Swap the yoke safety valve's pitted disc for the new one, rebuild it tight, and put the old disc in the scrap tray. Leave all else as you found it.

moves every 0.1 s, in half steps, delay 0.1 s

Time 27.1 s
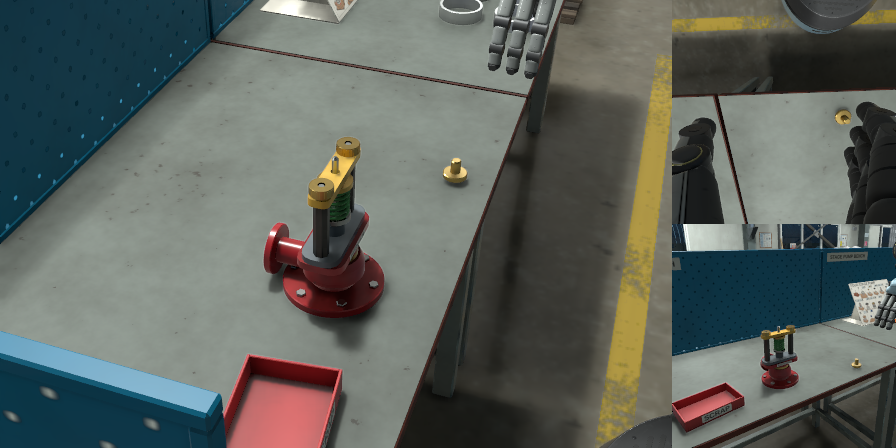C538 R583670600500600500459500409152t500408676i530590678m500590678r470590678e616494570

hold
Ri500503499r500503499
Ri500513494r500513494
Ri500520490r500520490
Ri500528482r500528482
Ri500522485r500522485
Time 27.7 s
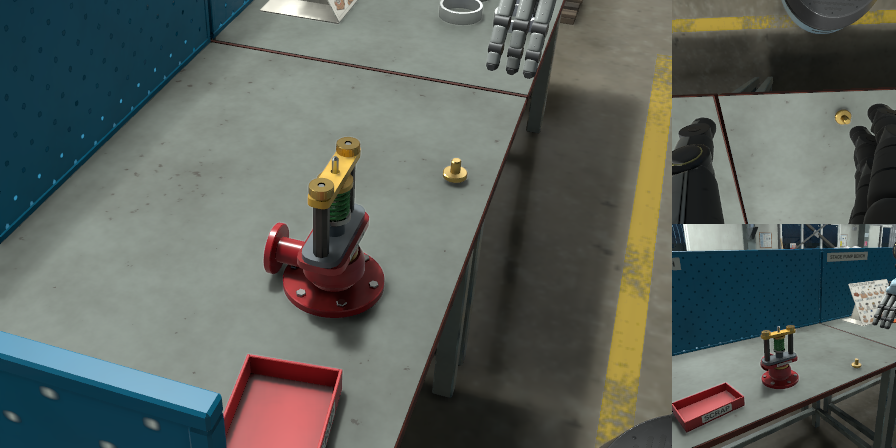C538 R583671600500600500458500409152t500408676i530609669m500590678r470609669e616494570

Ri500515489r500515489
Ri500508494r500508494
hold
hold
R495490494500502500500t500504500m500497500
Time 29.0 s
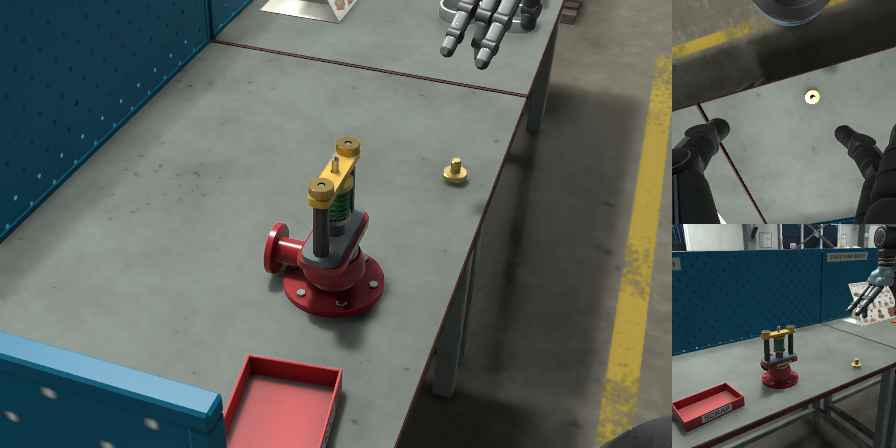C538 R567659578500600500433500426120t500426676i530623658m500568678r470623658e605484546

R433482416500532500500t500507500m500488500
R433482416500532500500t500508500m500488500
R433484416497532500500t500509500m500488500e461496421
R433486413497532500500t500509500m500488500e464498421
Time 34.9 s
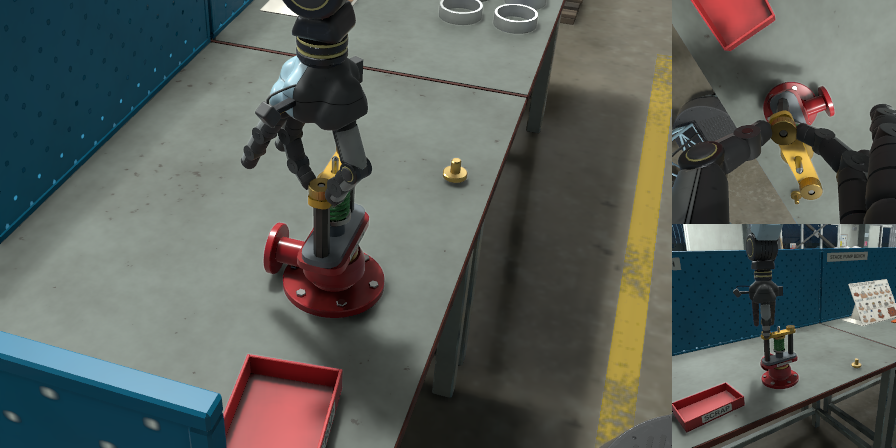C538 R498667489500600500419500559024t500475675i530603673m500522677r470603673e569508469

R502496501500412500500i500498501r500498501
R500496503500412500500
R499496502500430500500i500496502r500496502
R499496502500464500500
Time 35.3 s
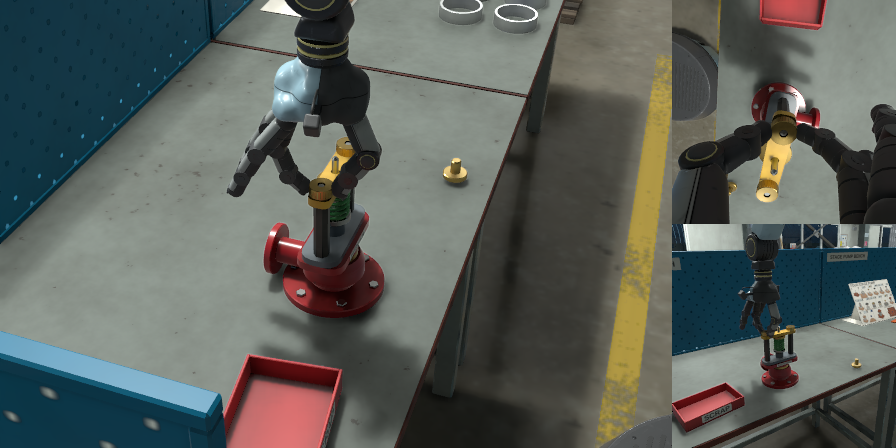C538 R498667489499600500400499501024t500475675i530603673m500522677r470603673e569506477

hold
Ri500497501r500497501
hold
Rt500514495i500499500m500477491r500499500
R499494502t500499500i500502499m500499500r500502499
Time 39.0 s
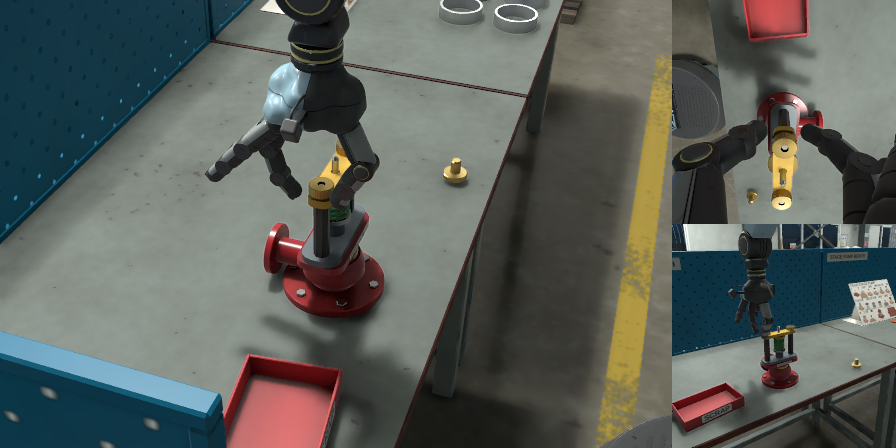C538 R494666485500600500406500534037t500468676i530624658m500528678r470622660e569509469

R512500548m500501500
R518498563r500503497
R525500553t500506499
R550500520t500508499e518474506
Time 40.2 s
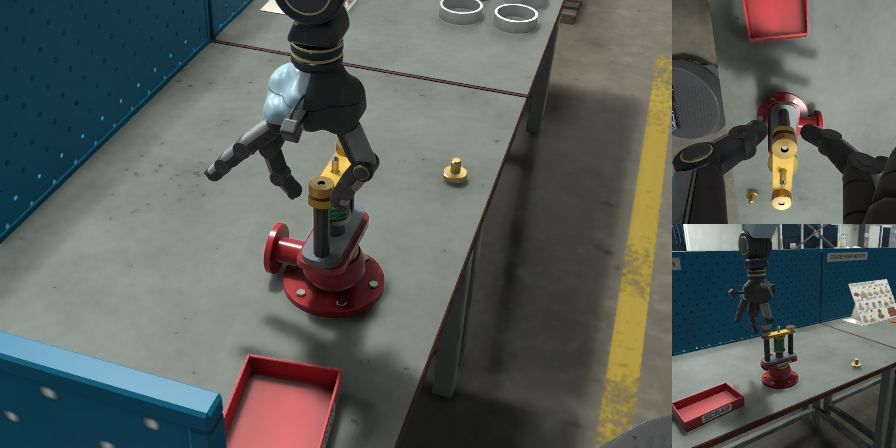C538 R494666485500600500406500534037t500468676i530625657m500529678r470618663e569509469

R515498533m500501500r500503497
R533498522r500503497
R524500511t500505499r500504496
R513500502
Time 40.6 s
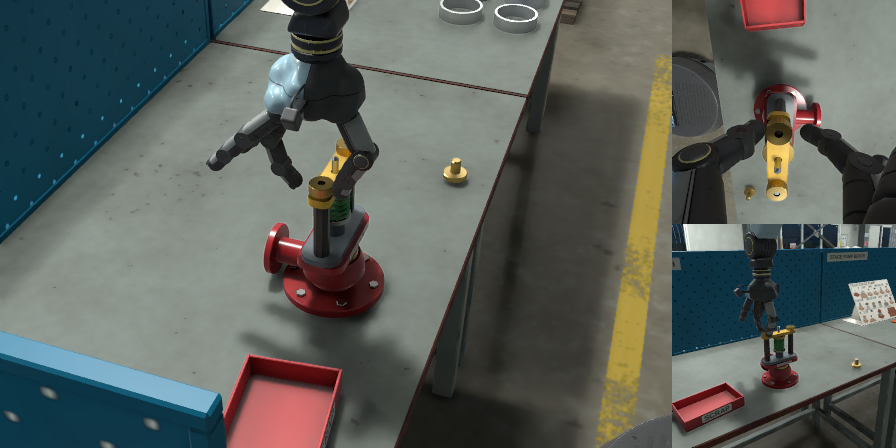C538 R498666490500600500406500534039t500467676i530625657m500530678r470615665e570507472

Rt500501500r500506495
hold
hold
Rr500505496
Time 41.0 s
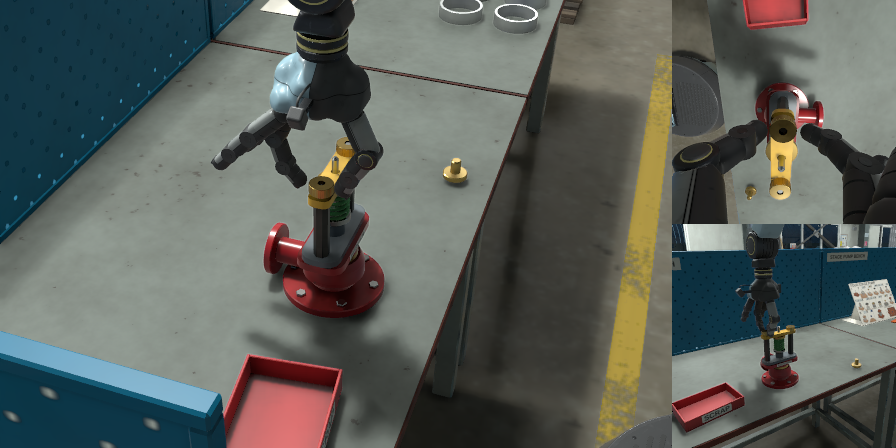C538 R498666490500600500406500534038t500468676i530625657m500530678r470618663e570507472

R501500498r500505496
Rr500505496
Rr500505496
hold
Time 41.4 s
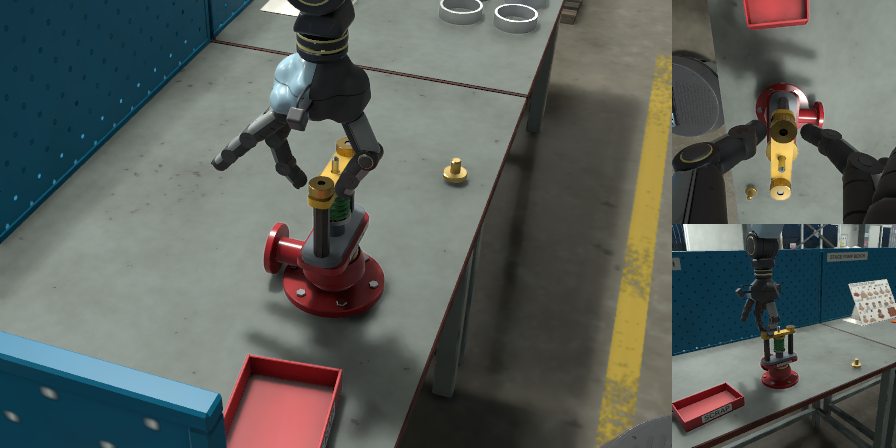C538 R498666490500600500406500534038t500468676i530625657m500530678r470623658e570507472

hold
R487502500
R476502505r500502498
R484502528
R503498547
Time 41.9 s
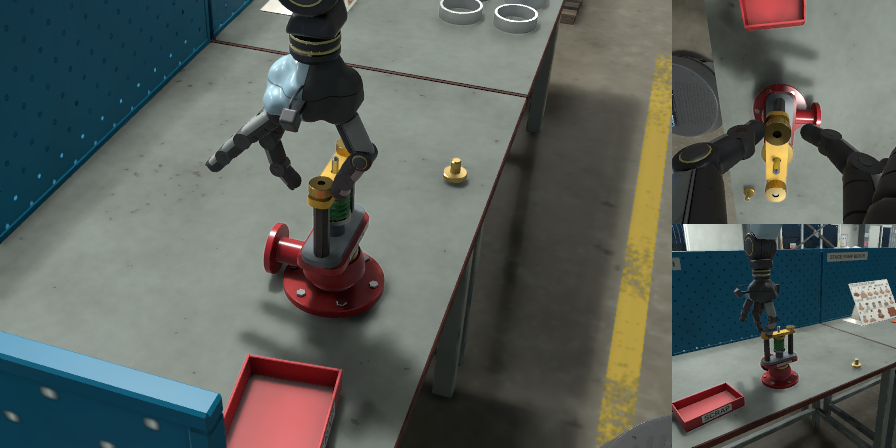C538 R496666491500600500406500534043t500463677i530625657m500530678r470623659e568508473

R534500535t500506499
R556500499t500507498r500503497
R539498467t500502499e516482475
R502498457
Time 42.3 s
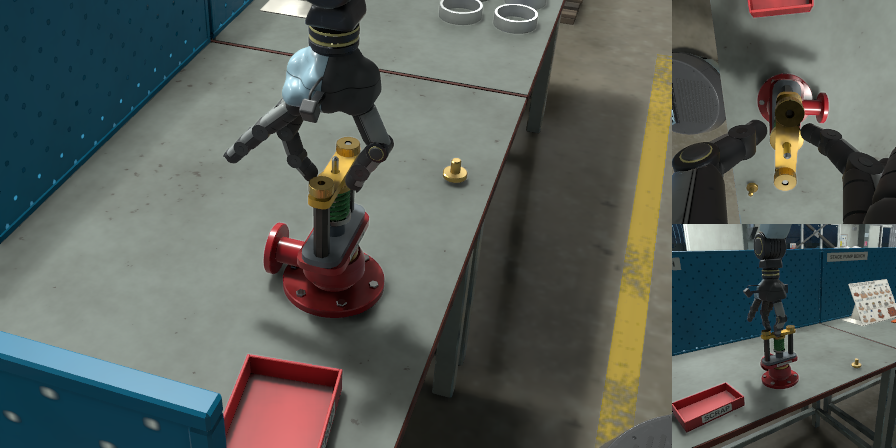C538 R503666493499600500406500534038t500469675i530625657m500530678r470623659e571504474

R481500449
R480502440m500494499
R463498465m500492499
R445498504m500492499
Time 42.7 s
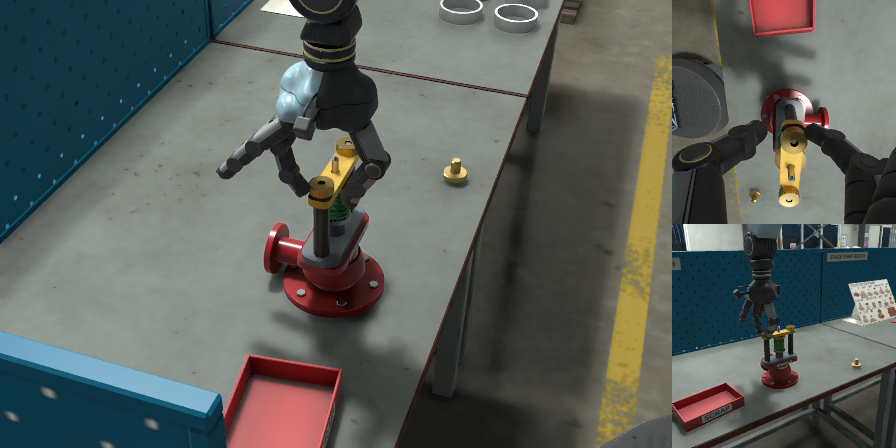C538 R499666483500600500406500534039t500468675i530625657m500530678r470622659e570507468

R459500535m500498500
R497502545m500501500
R520498554t500501500
R521500563t500504500
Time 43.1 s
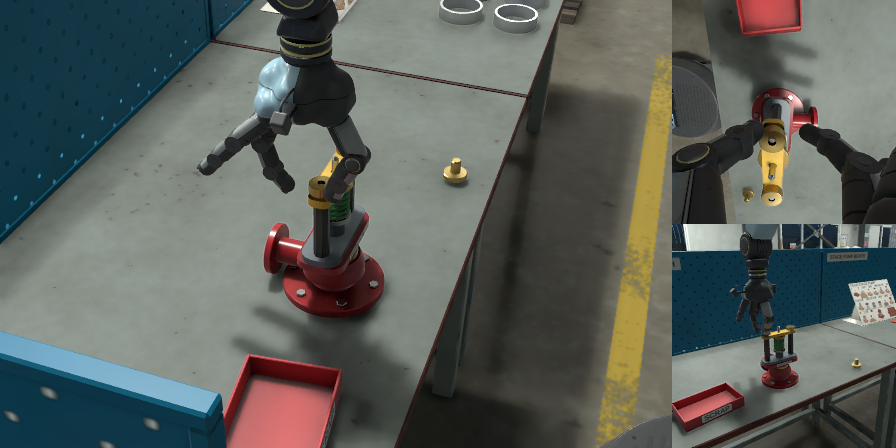C538 R496666490500600500406500534042t500463676i530625657m500529678r470622659e568509472

R536502539t500506499
R556500499t500507499
R541496465t500503500
R505498456t500501500
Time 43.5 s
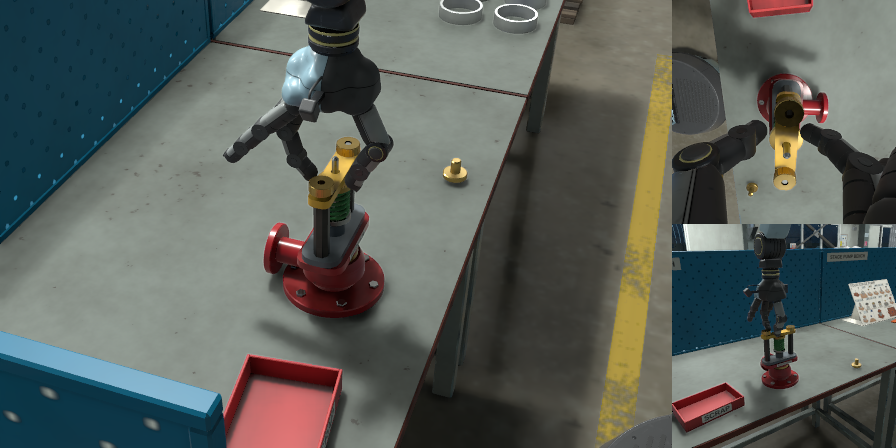C538 R503666493499600500406499534038t500469676i530625657m500530678r470622659e571504475

R481502449t500499500
R480502440m500495499e500516456
R462498464m500492499
R443498503m500492499
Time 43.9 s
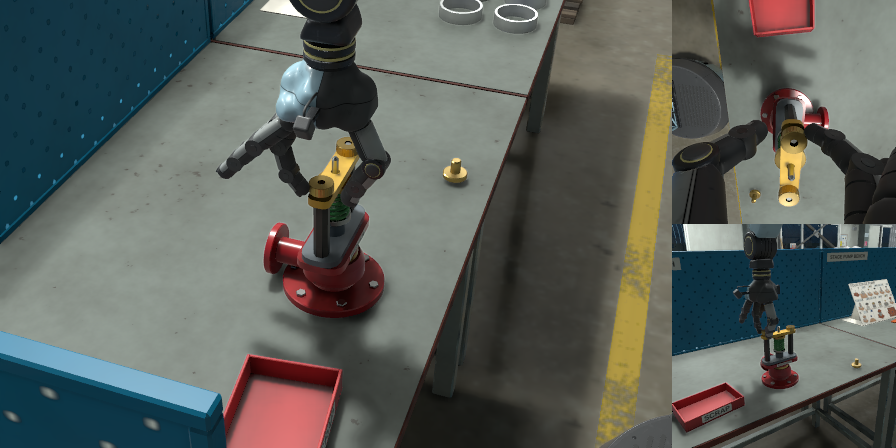C538 R498666483500600500406500534039t500468676i530625657m500531678r470622659e571507467

R461500536m500498500
R498502546m500501500
R520498554
R521500563
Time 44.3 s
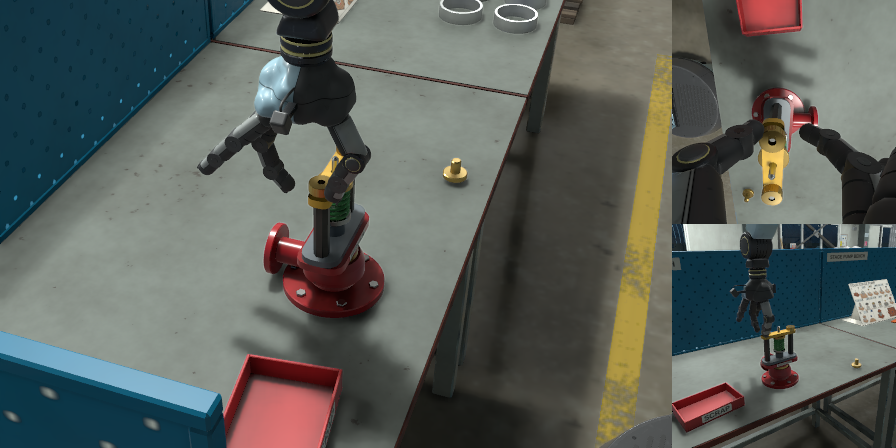C538 R496666490500600500406500534043t500463676i530625657m500529678r470622659e568509472

R536502539t500506499
R557500497t500507499
R541496465t500503500
R504498458t500501500
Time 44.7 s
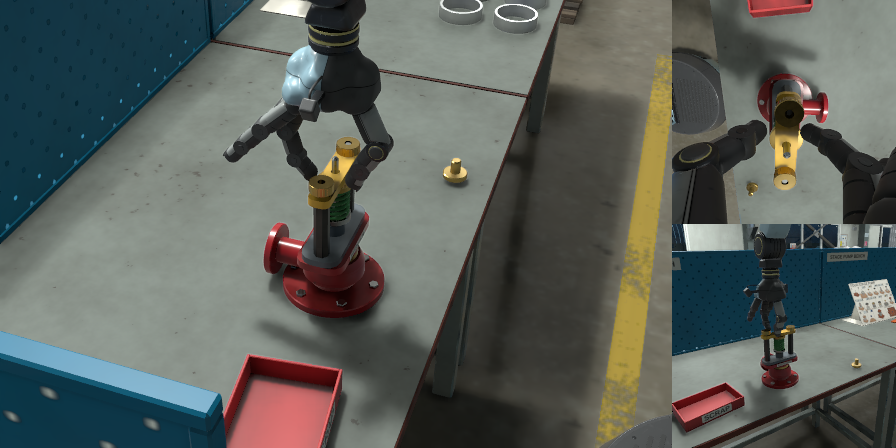C538 R503665492499600500406499534038t500469676i530625657m500530678r470622659e571504474

R481502449
R480502440t500499500m500495499
R463498463m500493499
R445498504m500493499e478532493
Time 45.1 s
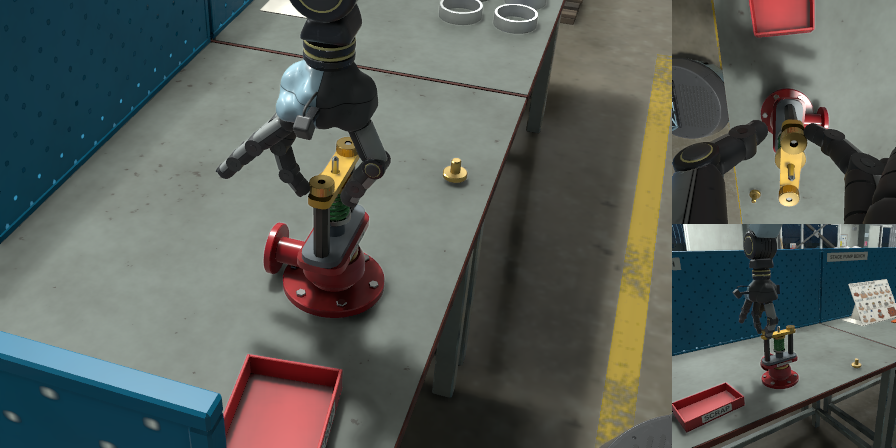C538 R498666483500600500406500534039t500468676i530625657m500531678r470622659e571507468

R461502536m500498500
R497502545m500501500
R519498551m500501500
R520498564
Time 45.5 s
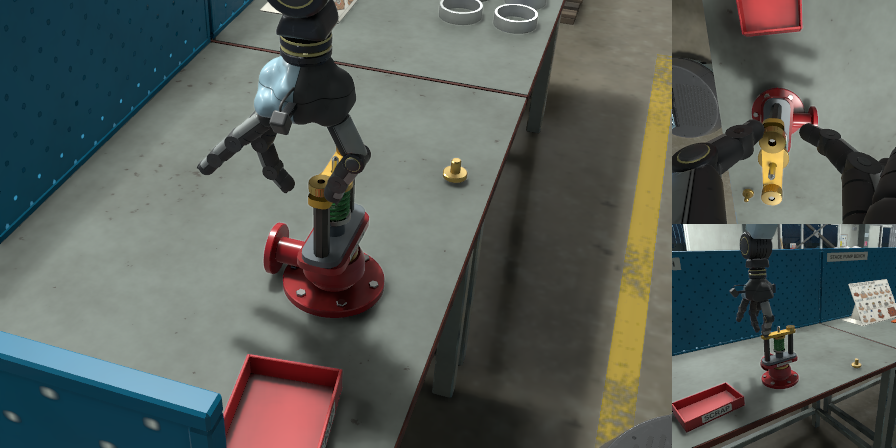C538 R496666490500600500406500534043t500463677i530625657m500529678r470622659e568509472

R537502537t500506499
R557500497t500507499
R541496465t500503500
R503498455t500501500
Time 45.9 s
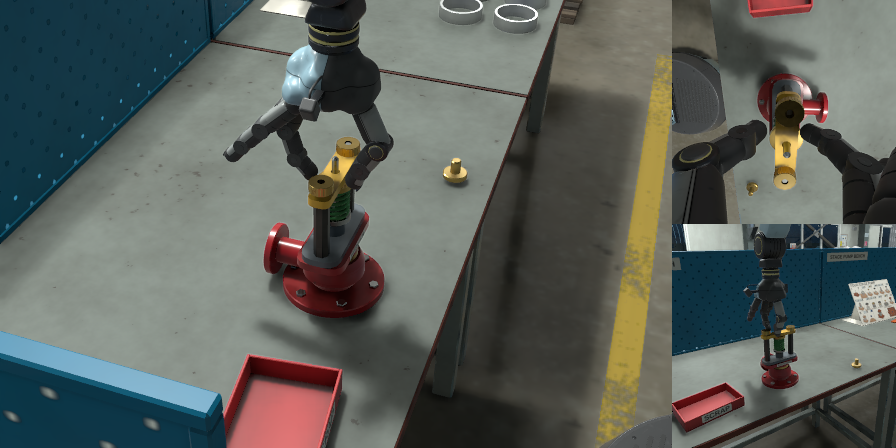C538 R503665493499600500406499534038t500469676i530625657m500530678r470622659e571504474

R481502449t500499500
R481502441
R463498465m500493499
R444500506m500494499
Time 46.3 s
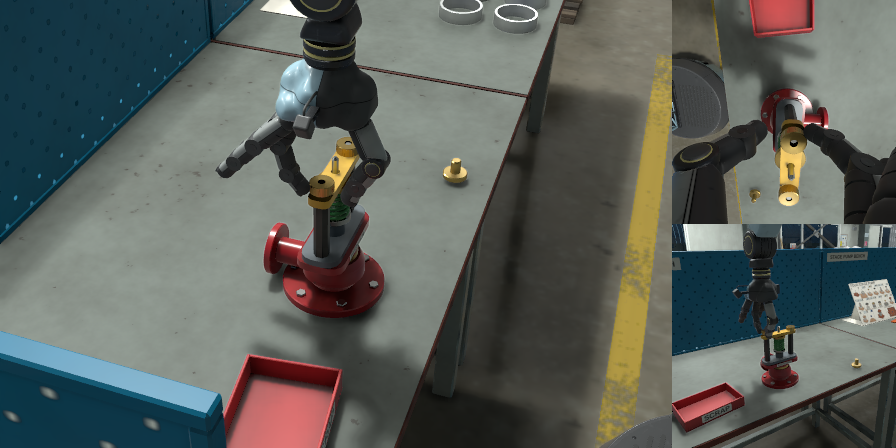C538 R498665483500600500406500534039t500468676i530625657m500531678r470622659e571507468

R459502535m500498500
R500500540m500501500
R530496527m500501500
R531498515t500504499e510486503
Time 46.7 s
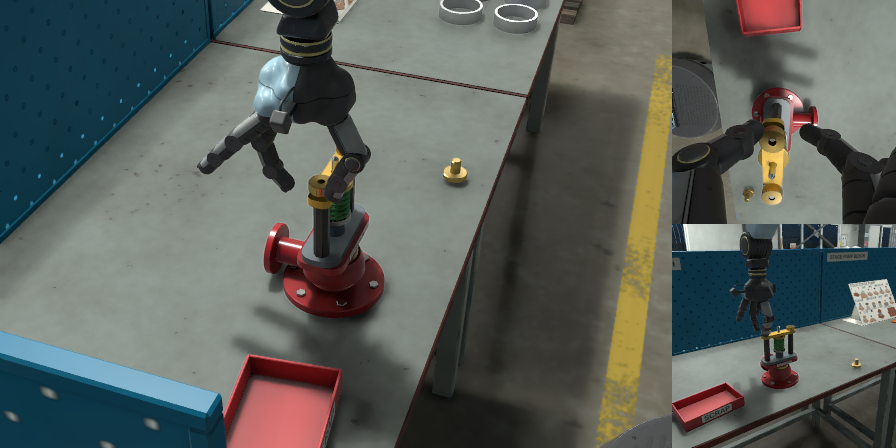C538 R496665489500600500406500534041t500465676i530625657m500529678r470622659e569508472

R519502504t500504499
Rt500502500m500499500r500502498
R503496500t500504500m500496500
Rt500504500
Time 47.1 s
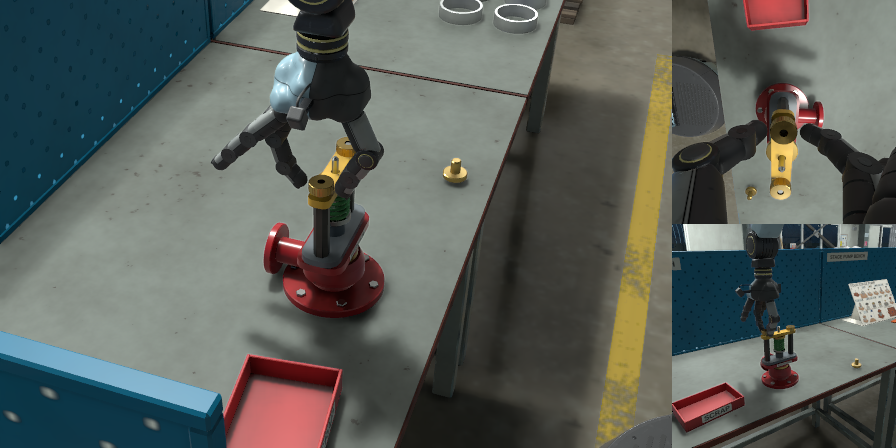C538 R498665490500600500406500534036t500469676i530625657m500528678r470622660e570507471

Rt500505500m500496500
R501500498500494500500t500504500m500496500
R500498500500464500500t500504500m500496500
R502498501500438500500t500501500m500498500
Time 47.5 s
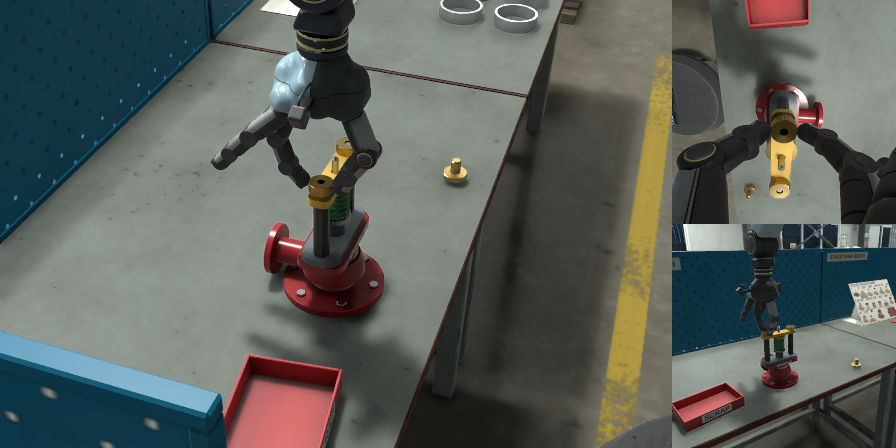C538 R498665489500600500403500525029t500473676i530625657m500525678r470621660e570506473

R500498503500450500500t500504499i500496503m500493498r500501499
Rt500508497i500493506m500488495r500497502
Rt500509497i500493506m500486495r500493505
Rt500510497i500492506m500485495r500492506
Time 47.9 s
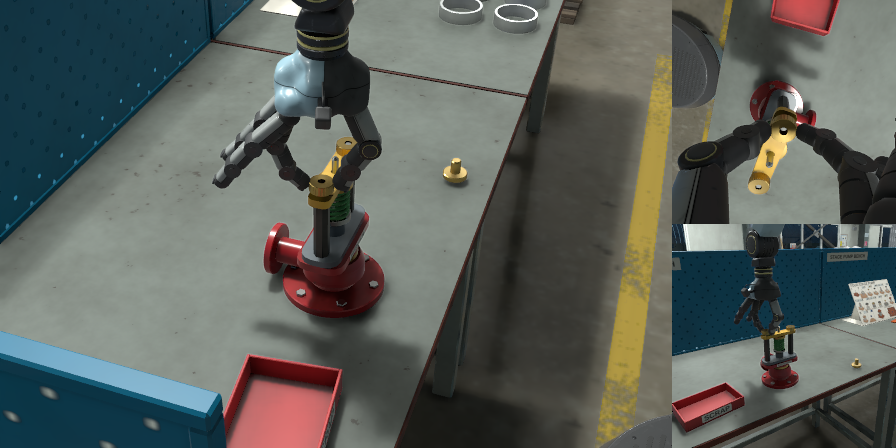C538 R498665490500600500400500503026t500474676i530620661m500523677r470615665e570505476

R500498500500498500500i500492506m500486496r500495504
R501496498500484500500i500492506r500498501
R501494498500472500500i500492505
R500494500500478500500i500492505
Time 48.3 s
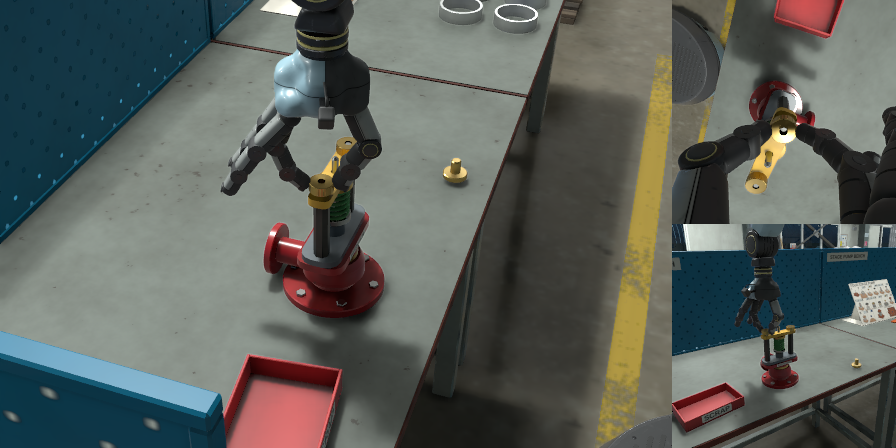C538 R498665489500600500400500493026t500474676i530610668m500523678r470606672e570505478

Ri500492505r500502498
Ri500492505
Ri500492505
R502496501
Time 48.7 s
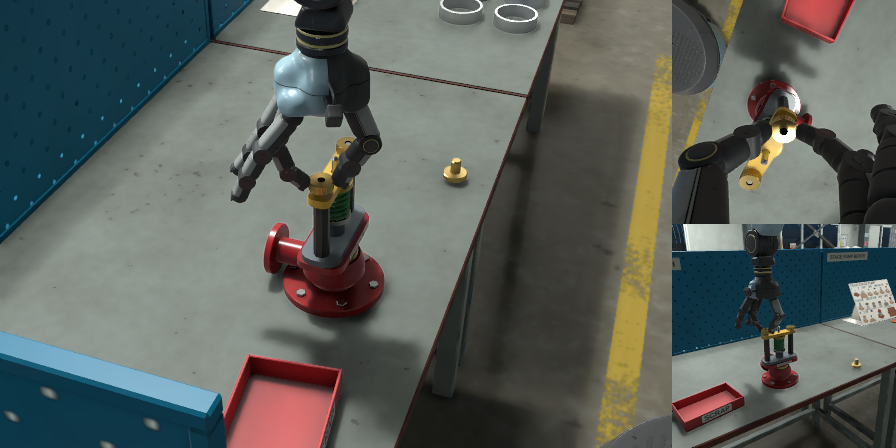C538 R498664489500600500401500489026t500474676i530601674m500523678r470602674e570504478

R502480504
R500462513500502500500
R495458544500508500500i500501499
R492466578500514500500
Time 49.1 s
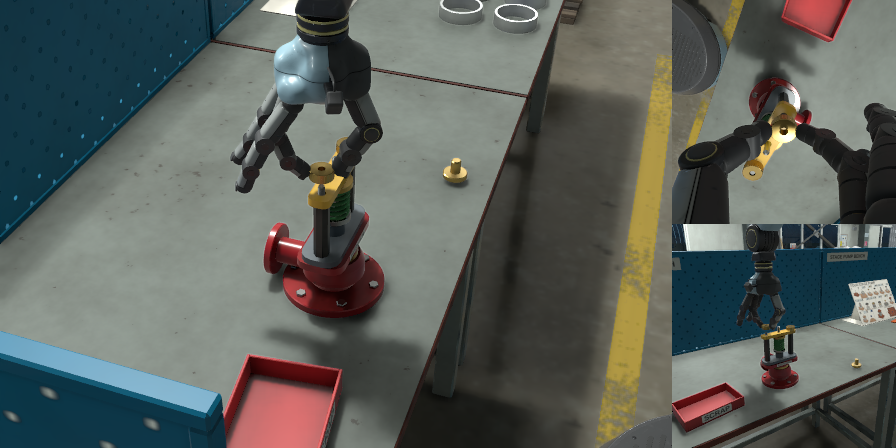C538 R498658493500600500400500491026t500474676i530598676m500523678r470602674e573501480

R488484603500518500500
R489502609500520500500i500498500e484514548
R489518609500520500500e477528548
R487528605500520500500i500496501
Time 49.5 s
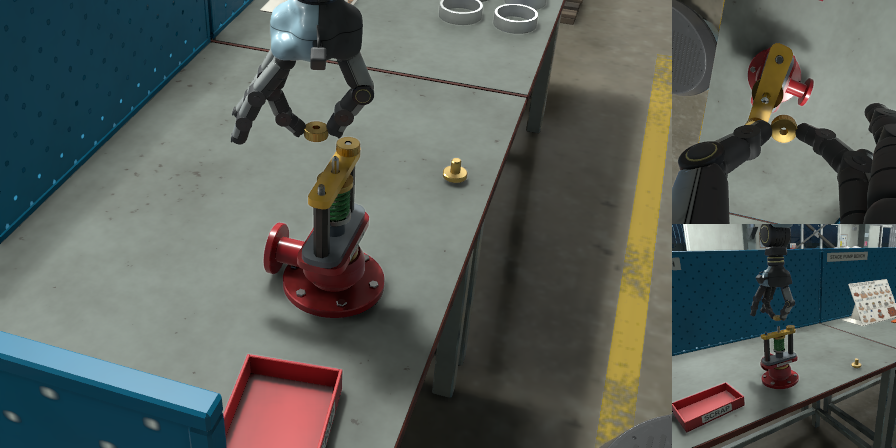C538 R495658514500600500400500505026t500474676i530597675m500523678r470602674e570503490

R489538606500520500500
R490546602500518500500
R490554597500516500500
R489560592502516501500
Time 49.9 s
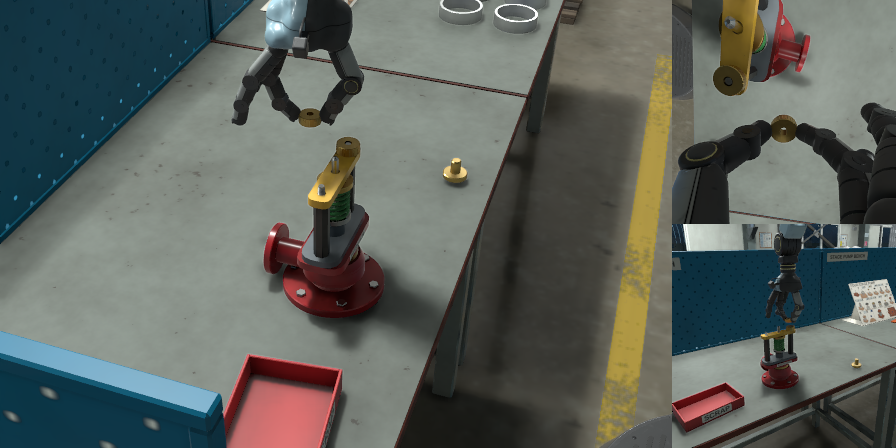C538 R493667535501600499402501518026t500474676i530594676m500523678r470602674e564513502

R491568586502516501500
R492574578502514501500
R493584570500512503500
R494590562500512503500
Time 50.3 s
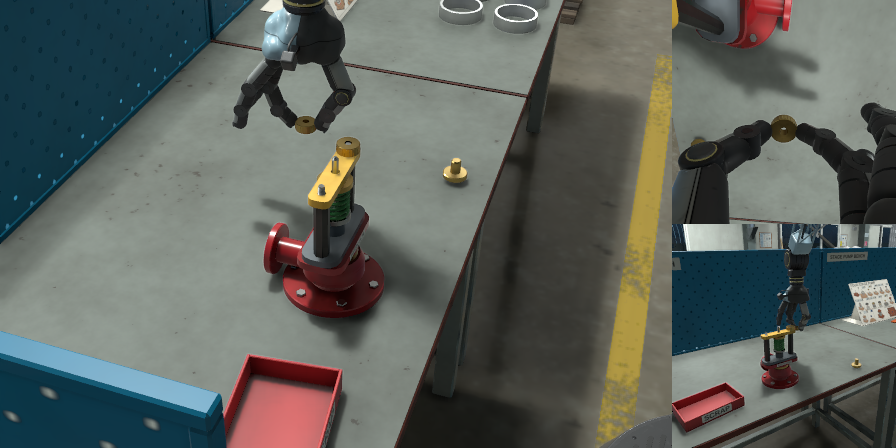C538 R491682552500600500404500528026t500474676i530594676m500523678r470602674e558527513

R495598551502510501500e473586537
R495600541502508501500e474590528
R495602526e479586525
R498594516e483580520
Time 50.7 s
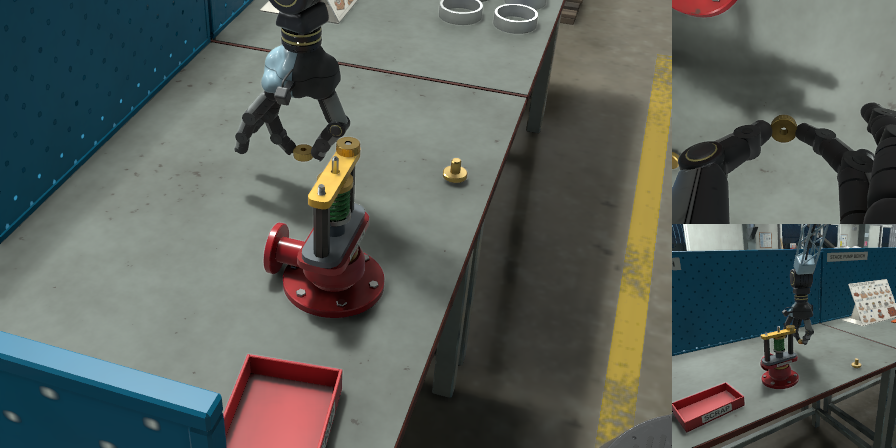C538 R490703560501600500406501534026t500474676i530594676m500523678r470602674e553545520

R501572506
R502550501
R500526500
R502516501
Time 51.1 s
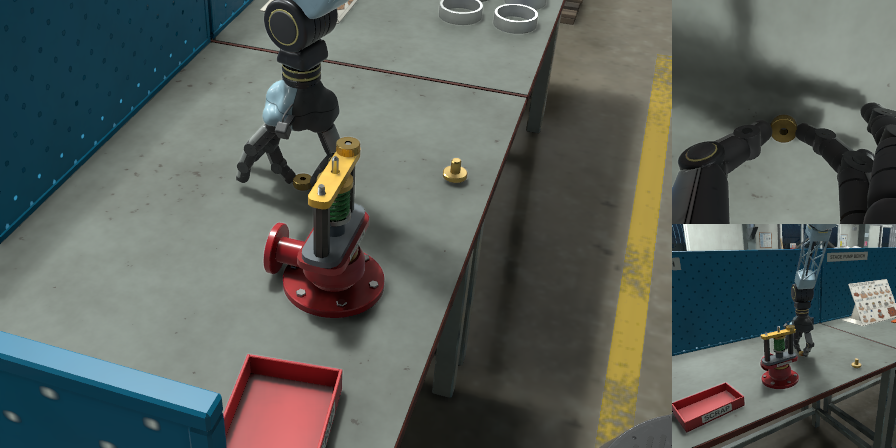C538 R490715561500600500406500533026t500474676i530594676m500523678r470602674e551555522

hold
hold
hold
R500500500500502500500
hold
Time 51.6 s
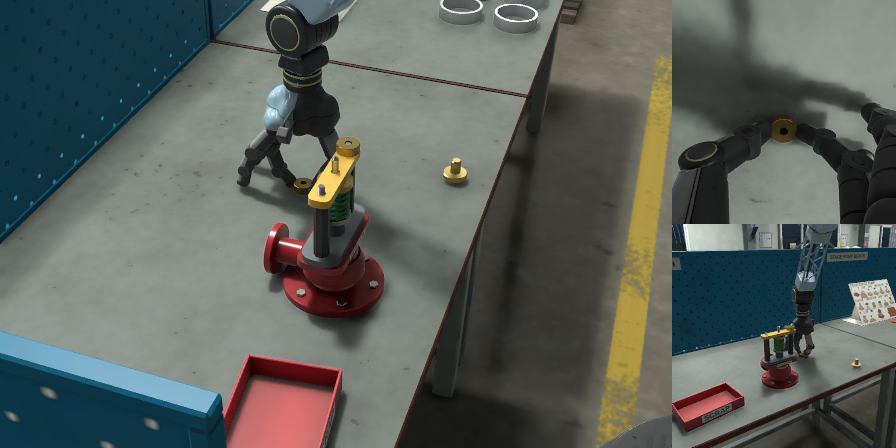C538 R490716561500600500406500533026t500474676i530594676m500523678r470602674e551556522

hold
Rt500507498m500489497r500505497
R500500500t500502499m500496499r500502499
Rt500499500m500501500r500501500
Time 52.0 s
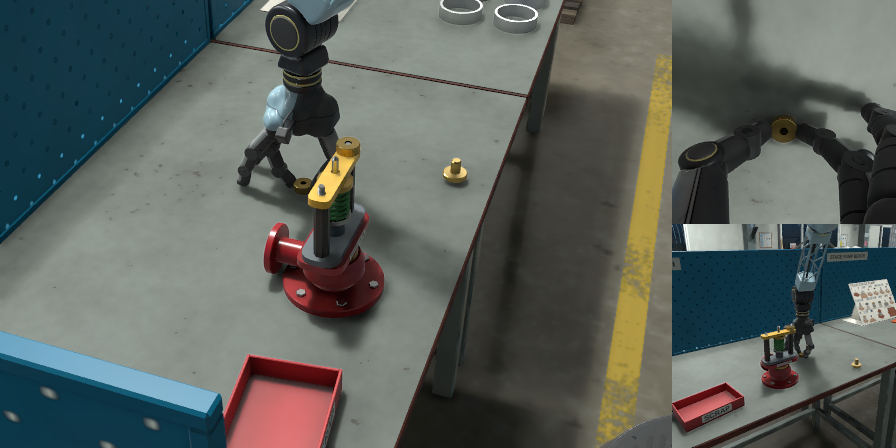C538 R490716561500600500406500534027t500474676i530594676m500524678r470603674e551556522

hold
R501498498t500499500
R501494498t500499500m500501500r500499501
R501478498t500496500i500506498m500503500r500503498
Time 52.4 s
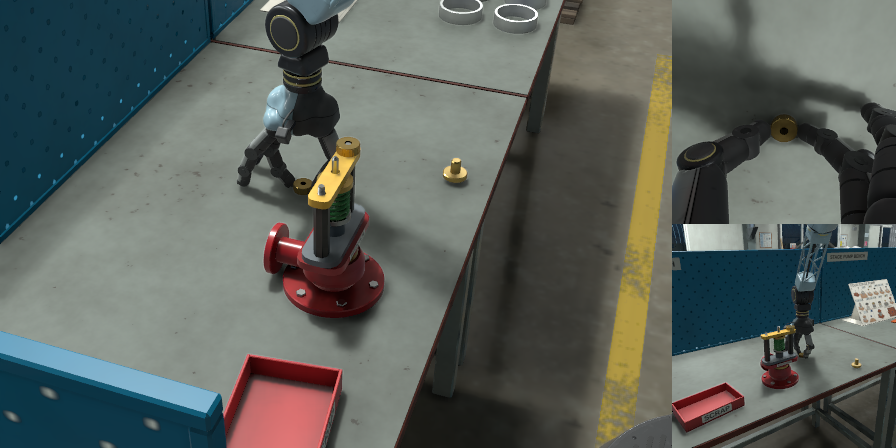C538 R490716561500600500406500534030t500472676i530594676m500525678r470603674e551555522

R501456498t500498500i500507497m500502500r500505497
R503428492500502500500t500495500i500514493m500505500r500509494
R506408485498504499500t500496500i500516490m500504500r500510493
R509396474498508499500i500516490r500514489
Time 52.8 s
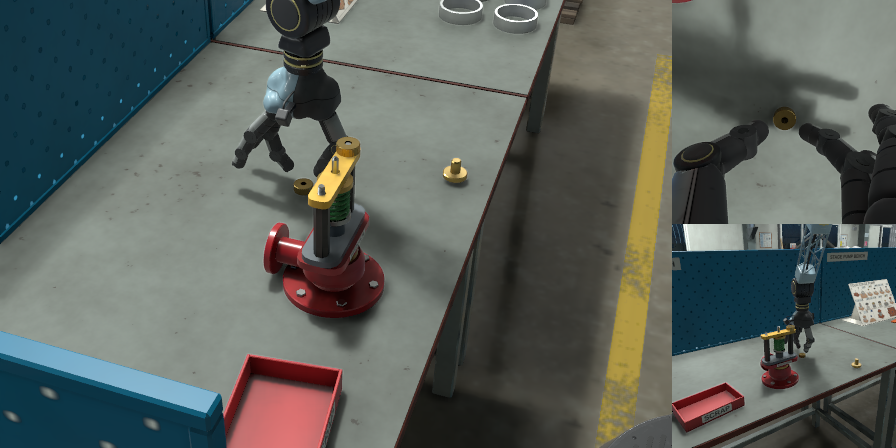C538 R491702560500600500406500535038t500468676i530607670m500530678r470608670e553544519

R515396466500512500500i500515490r500510492
R518402456500514500500i500511492r500510492e523412445
R518406449500516497500i500507494r500508494e525418439
R520410440500518497500e528422439
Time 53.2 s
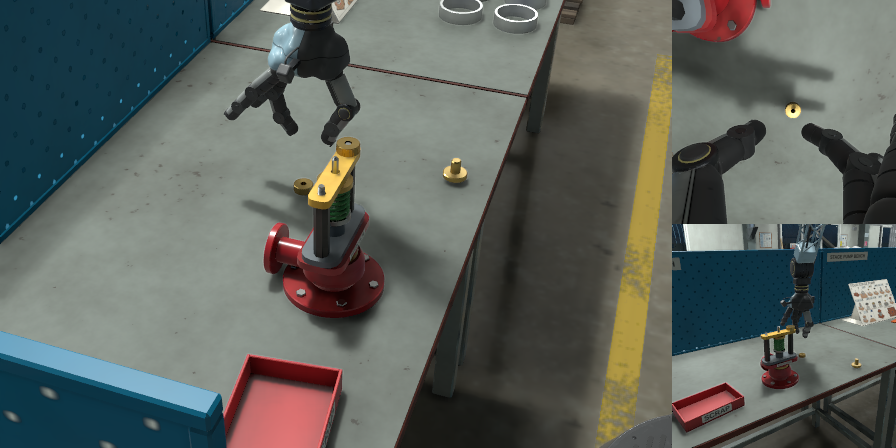C538 R494682551499600500410499544041t500467676i530623658m500531678r470613667e558525510

R522414437500520497500i500501499r500513489e531424438
R527420430498522499500i500503497r500508493e534428433
R527426426498524499500i500503497
R531434418500526497500i500505496r500502498
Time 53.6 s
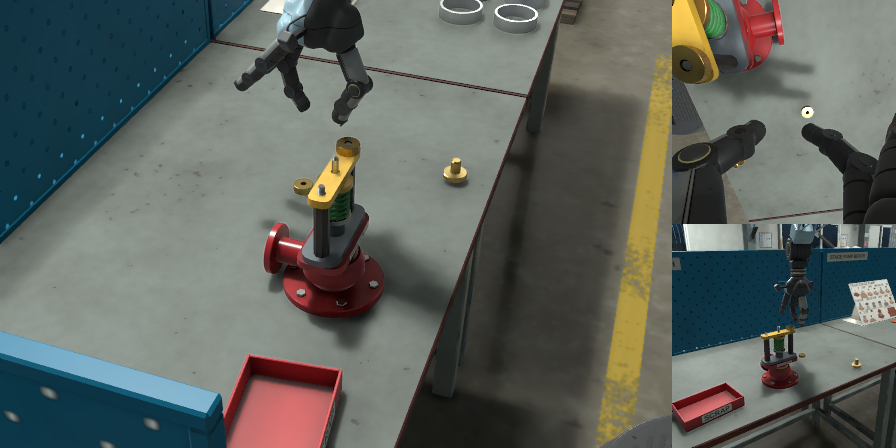C538 R499665537499600500418499558041t500467676i530621661m500531678r470623659e566509497

R530442415500528497500r500503497
R531460411500528500500
R529482414500526500500i500501499
R522516437500520497500
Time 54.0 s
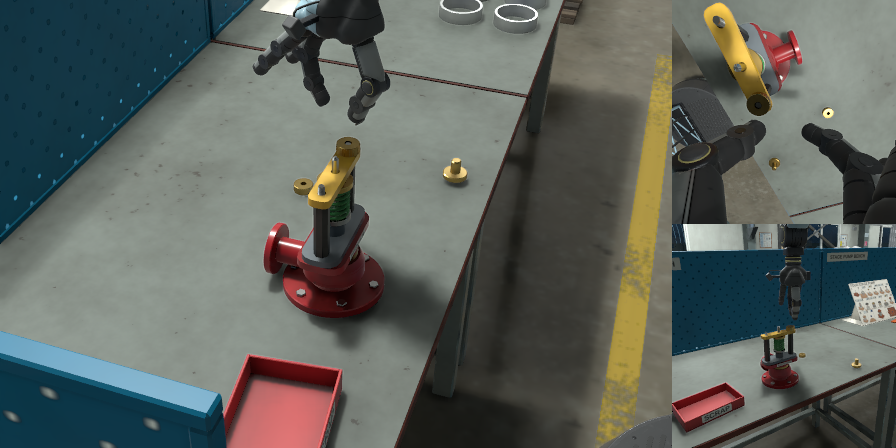C538 R505656520499600500431499573041t500467676i530625657m500531678r470622659e573500483

R513544462500512497500
R506556485
R502546494t500501500m500498500r500503498
R503526500t500505500m500494500
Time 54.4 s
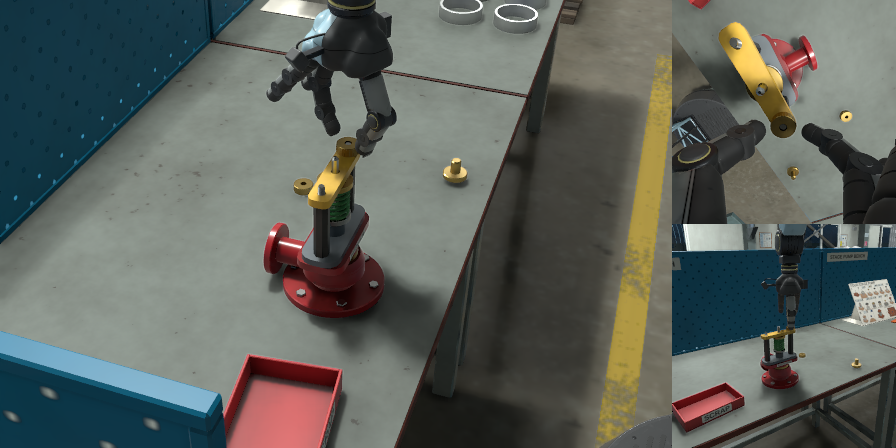C538 R507666514500600500435500576041t500467676i530624657m500531678r470623659e570505480

R502512501
Rt500505500m500494500
Rt500505500m500494500
R500500500t500505500m500494500
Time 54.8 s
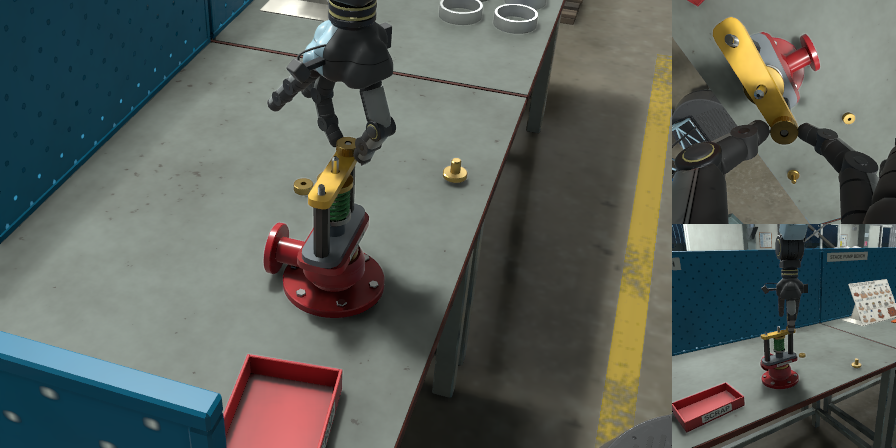C538 R507667515500600500435500576030t500472676i530624657m500525679r470624657e569506480

Rm500500499
Rt500504499m500490497r500499501
Rt500515494i500495504m500474489r500494505
Rt500525489i500493506m500459480r500493506
Rt500528487i500493506m500456476r500492506
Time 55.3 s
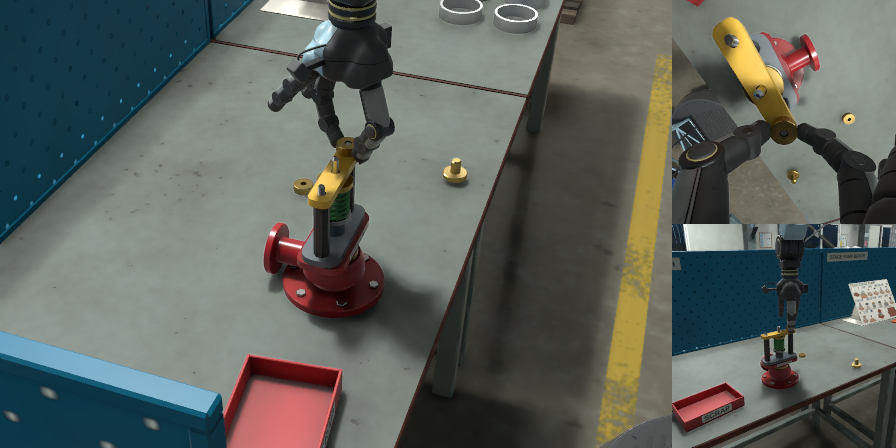C538 R507667515500600500435500576025t500475675i530621660m500523678r470620660e569506480

Ri500492506r500492506
Rt500527488i500492506m500457477r500492506
R500498500500496500500i500492506r500492505
R500498500500466500500i500492505r500492505
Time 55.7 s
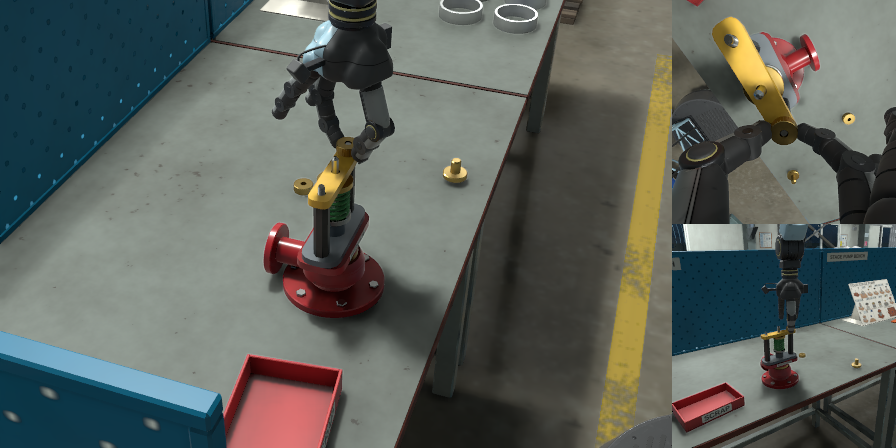C538 R507667515500600500435500576024t500475675i530612667m500523678r470611667e569506480

R500498500500434500500i500492505r500492505
R500498500500416500500i500493504r500492505
R500498500500412500500i500493504r500492505e503490542
R500498500498412499500i500494503r500491504
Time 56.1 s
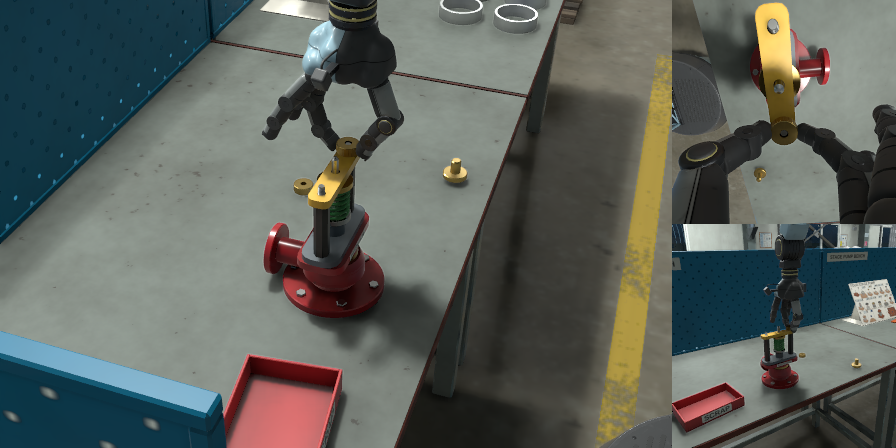C538 R507667515499600501405499532024t500475675i530603672m500523678r470602673e570503488

R500498500498418499500
R500498500500448500500i500496502r500495502
R500498500500480500500i500496502
hold
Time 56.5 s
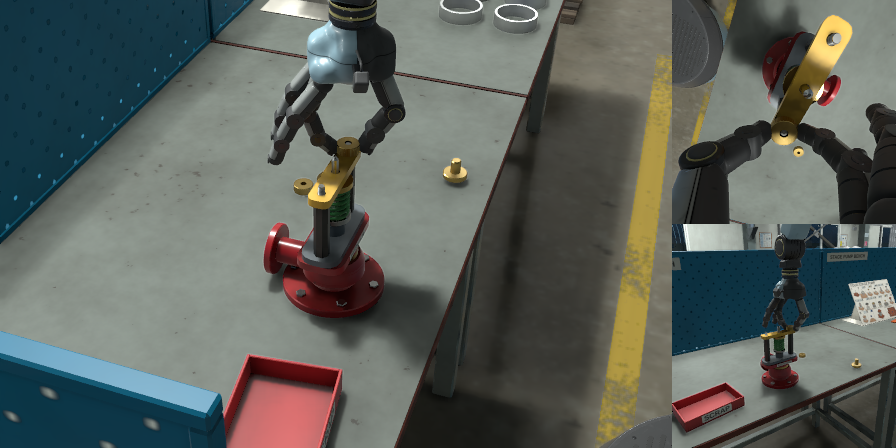C538 R507667515499600500400499492024t500475675i530598675m500523678r470595676e570502494

hold
R500496500500500500500t500521492m500466485
Rt500507498i500501500m500488496
Rt500499500m500500501
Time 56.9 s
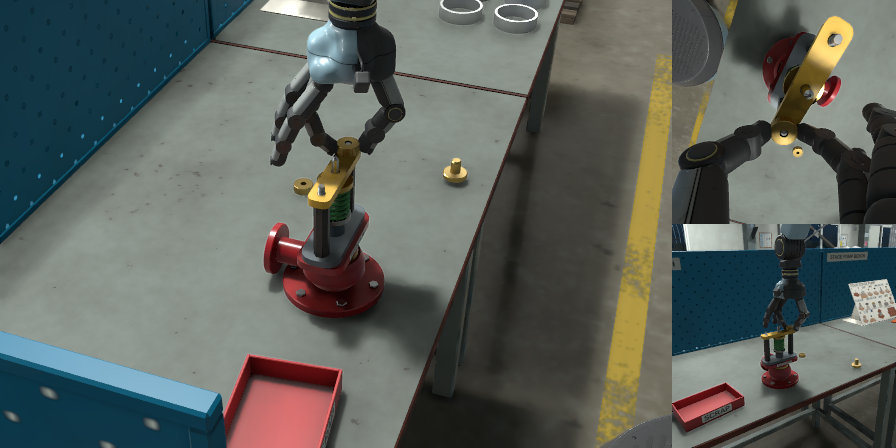C538 R507667515500600500400500492025t500475675i530596676m500523678r470594676e570502495

R500496500500504500500m500501500
R500496500500524500500
R501498498500546500500t500500499m500500499
R500498500500556500500t500498499m500502499
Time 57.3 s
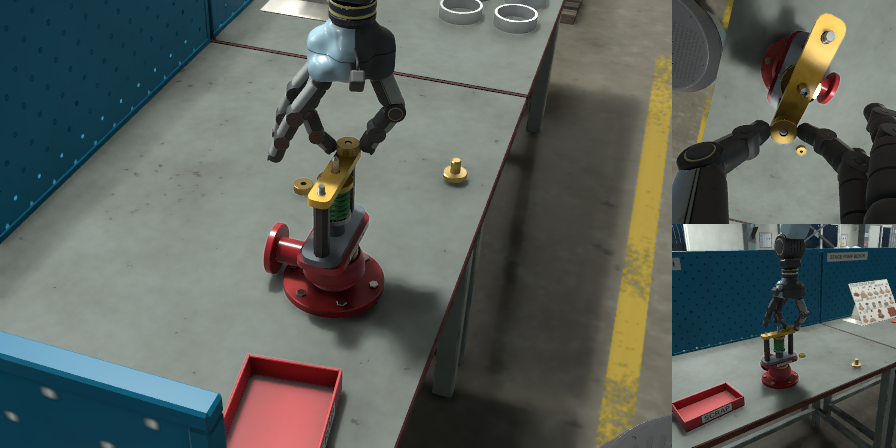C538 R507667515499600500400499509029t500472676i530597676m500525678r470594676e570502492

R498500499500554500500t500495499i500509495m500505499r500510495
R486500502500536500500t500494500i500514492m500506499r500519489
R478500506t500495501i500515491m500504500r500520489
R484500528t500498501i500513491r500519487
